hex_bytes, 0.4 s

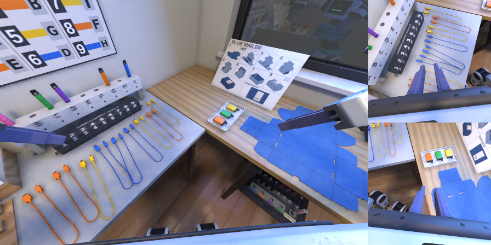R 304 269 234, -19 88 43, 91 0 41, 26. L -347 270 185, 13 88 45, 96 0 -27, 26. Base. Head -4 48. Camera 491, 0 75 67, 100 0 0

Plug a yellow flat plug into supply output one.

800800800800800800CB4800800800800800800CBFC5C8007FA800800
